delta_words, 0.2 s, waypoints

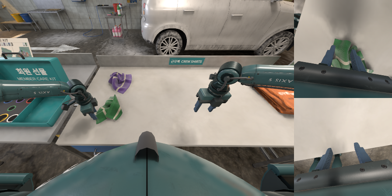R 274 407 294, 0 100 1, 100 0 2, 60. L -309 509 332, 0 100 0, -37 0 93, 43. Base. Head 0 48. Camera 1392, 0 74 67, 100 0 0

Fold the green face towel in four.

R right 0 L down 5 ccw 2 B500500500 E499500
